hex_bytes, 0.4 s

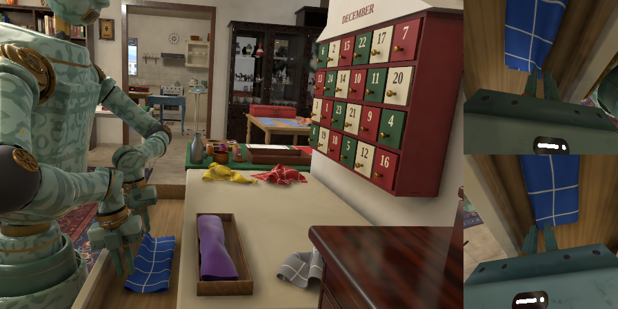R -222 443 701, 20 98 2, 97 -21 12, 14. L -239 444 927, 20 98 1, -97 20 -10, 14. Base. Camera 1118, 1 21 98, 100 -6 0

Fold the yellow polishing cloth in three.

81B91C5718DB7F07FFDEC7D66EE5767247EE803E01800800800
